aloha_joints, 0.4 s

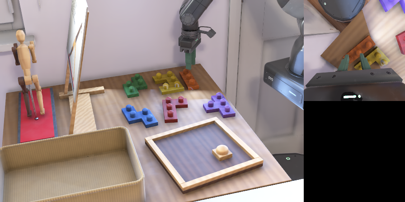R joints 33 45 99 0 36 16, 395 -293 73, 0 0 -100, 75 67 0, 34. Torso joints 460. Camera 1135 1130 863, -32 -80 -51, -92 39 -5
[0.570, 0.790, 1.731, -0.003, 0.622, 0.273, 0.31, 0.460]

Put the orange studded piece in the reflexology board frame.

[0.538, 0.824, 1.720, -0.001, 0.594, 0.320, 0.31, 0.460]
